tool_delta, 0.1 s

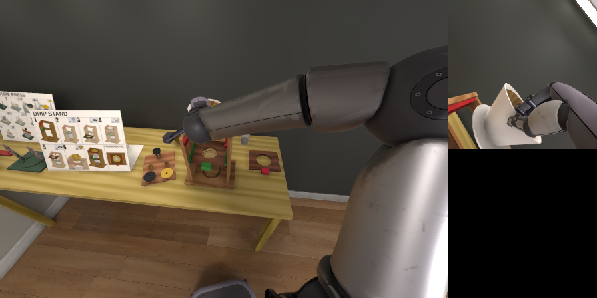R -76 296 432, -1 84 54, -14 -54 83, 0, tips 15 34 105, 18 45 106, 3 41 104, -10 40 102. Base. Head -11 46. Camera 699, 0 72 70, 100 0 0

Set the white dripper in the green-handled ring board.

R515485517499491511500t500536478i496473485m502488492r500498499 B500500500 E500500
